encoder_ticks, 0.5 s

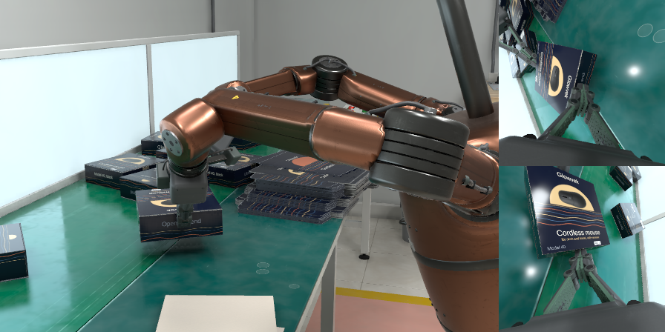R joints 123 47 -96 78 -53 37 -84, 767 137 869, 30 65 -69, 67 38 64, 0. L joints 130 104 -101 111 132 -57 53, 670 325 871, 30 -58 -76, -35 67 -65, 0. Torso joints 117. Camera 246 1322 1244, 27 -93 -24, -96 -28 -1
3448,2578,959,2930,1444,2469,1097,0,3526,3229,904,3316,3555,1398,2649,0,117

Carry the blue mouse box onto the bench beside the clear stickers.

3420,2584,1012,2999,1491,2495,986,0,3562,3387,942,3518,3491,1348,2776,0,117
